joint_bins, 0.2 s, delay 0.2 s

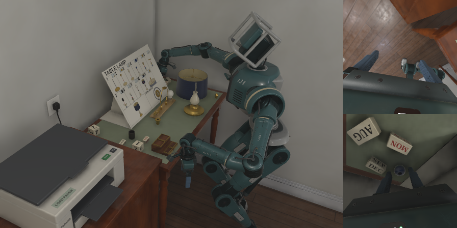R joints 80 72 -106 42 121 -59 131, 457 -676 755, 30 5 -95, -19 98 -1, 45. L joints 43 58 -53 107 67 -92 41, 418 302 740, 0 1 -100, 0 -100 -1, 110. Torso joints 292. Base. Camera 696 1528 1885, -13 -83 -54, -99 13 4

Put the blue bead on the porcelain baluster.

126 127 129 125 129 128 127 104 128 128 128 128 128 128 128 255 128 128 128 128
